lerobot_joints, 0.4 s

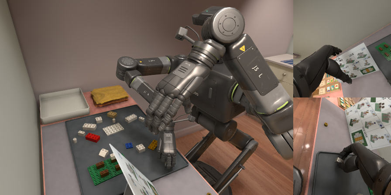R joints 103 10 -109 113 53 -50 65, 377 119 26, 0 0 -100, 56 83 0, 10, tips 15 34 124, 24 58 125, 7 60 125, -10 40 63, -21 39 56. L joints 111 42 -51 90 71 -111 38, 525 259 396, 0 0 -100, -100 0 0, 96, tips 15 12 123, 21 -106 124, 4 -106 125, -13 -107 122, -28 -104 102. Torso joints 205. Base. Camera 782 545 656, -48 -73 -48, -84 54 2
{"right_j1.pos": 102.7, "right_j2.pos": 9.9, "right_j3.pos": -109.1, "right_j4.pos": 113.1, "right_j5.pos": 52.6, "right_j6.pos": -49.6, "right_j7.pos": 64.5, "right_grip.pos": 11, "right_thumb_x.pos": 15.0, "right_thumb_y.pos": 33.8, "right_thumb_z.pos": 124.1, "right_index_x.pos": 24.2, "right_index_y.pos": 58.3, "right_index_z.pos": 125.4, "right_middle_x.pos": 6.9, "right_middle_y.pos": 59.7, "right_middle_z.pos": 124.7, "right_ring_x.pos": -9.6, "right_ring_y.pos": 40.1, "right_ring_z.pos": 62.6, "right_little_x.pos": -20.6, "right_little_y.pos": 39.1, "right_little_z.pos": 56.1, "left_j1.pos": 110.8, "left_j2.pos": 42.2, "left_j3.pos": -51.0, "left_j4.pos": 89.6, "left_j5.pos": 71.1, "left_j6.pos": -111.1, "left_j7.pos": 37.7, "left_grip.pos": 100, "left_thumb_x.pos": 15.0, "left_thumb_y.pos": 12.0, "left_thumb_z.pos": 123.1, "left_index_x.pos": 21.1, "left_index_y.pos": -105.7, "left_index_z.pos": 124.2, "left_middle_x.pos": 4.0, "left_middle_y.pos": -106.2, "left_middle_z.pos": 125.3, "left_ring_x.pos": -12.5, "left_ring_y.pos": -106.9, "left_ring_z.pos": 121.5, "left_little_x.pos": -28.1, "left_little_y.pos": -104.4, "left_little_z.pos": 102.2, "t1.pos": 204.5, "forward.pos": 0.0, "left.pos": 0.0, "turn_left.pos": 0.0}

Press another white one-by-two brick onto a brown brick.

{"right_j1.pos": 106.5, "right_j2.pos": 11.3, "right_j3.pos": -109.0, "right_j4.pos": 112.4, "right_j5.pos": 58.9, "right_j6.pos": -46.2, "right_j7.pos": 58.7, "right_grip.pos": 0, "right_thumb_x.pos": 17.2, "right_thumb_y.pos": 55.8, "right_thumb_z.pos": 115.7, "right_index_x.pos": 21.9, "right_index_y.pos": 46.9, "right_index_z.pos": 121.5, "right_middle_x.pos": 6.1, "right_middle_y.pos": 49.0, "right_middle_z.pos": 120.9, "right_ring_x.pos": -9.5, "right_ring_y.pos": 40.1, "right_ring_z.pos": 58.4, "right_little_x.pos": -20.6, "right_little_y.pos": 39.7, "right_little_z.pos": 52.9, "left_j1.pos": 110.7, "left_j2.pos": 42.2, "left_j3.pos": -51.0, "left_j4.pos": 89.7, "left_j5.pos": 71.1, "left_j6.pos": -111.1, "left_j7.pos": 37.8, "left_grip.pos": 100, "left_thumb_x.pos": 15.0, "left_thumb_y.pos": 12.0, "left_thumb_z.pos": 123.1, "left_index_x.pos": 21.1, "left_index_y.pos": -105.7, "left_index_z.pos": 124.2, "left_middle_x.pos": 4.0, "left_middle_y.pos": -106.2, "left_middle_z.pos": 125.3, "left_ring_x.pos": -12.5, "left_ring_y.pos": -106.9, "left_ring_z.pos": 121.5, "left_little_x.pos": -28.1, "left_little_y.pos": -104.4, "left_little_z.pos": 102.2, "t1.pos": 204.8, "forward.pos": -0.1, "left.pos": -0.1, "turn_left.pos": 0.0}
